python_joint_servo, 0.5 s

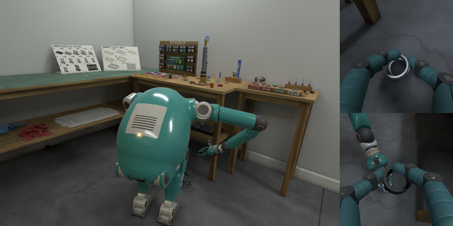R joints 18 91 -34 124 24 14 90, 358 -220 305, 31 78 -54, 95 -26 17, 26, tips 0 -28 146, 12 2 144, -12 29 146. L joints 66 16 -81 53 -137 -10 -119, 368 -140 47, 21 -81 -54, -97 -13 -20, 23, tips 0 26 145, 12 -2 145, -12 -27 147. Torso joints 26. Base. Camera -993 -399 1074, 90 29 -32, 32 -95 3
right.servo_j([0.309, 1.595, -0.601, 2.164, 0.417, 0.251, 1.570])
right.gripper.move(0.026)
right.move_thumb(0.000, -0.028, 0.146)
right.move_index(0.012, 0.002, 0.144)
right.move_middle(-0.012, 0.029, 0.146)
left.servo_j([1.154, 0.287, -1.407, 0.920, -2.396, -0.179, -2.069])
left.gripper.move(0.023)
left.move_thumb(0.000, 0.026, 0.145)
left.move_index(0.012, -0.002, 0.145)
left.move_middle(-0.012, -0.027, 0.147)
torso.move(0.026)
base.move(0.000, 0.000, 0.000)

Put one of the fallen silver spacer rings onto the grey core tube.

right.gripper.move(0.011)
right.move_thumb(0.000, -0.021, 0.143)
right.move_middle(-0.012, 0.018, 0.144)
left.servo_j([0.978, 0.606, -1.169, 1.396, -2.404, 0.007, -2.180])
left.gripper.move(0.008)
left.move_thumb(0.000, 0.020, 0.144)
left.move_middle(-0.012, -0.018, 0.145)
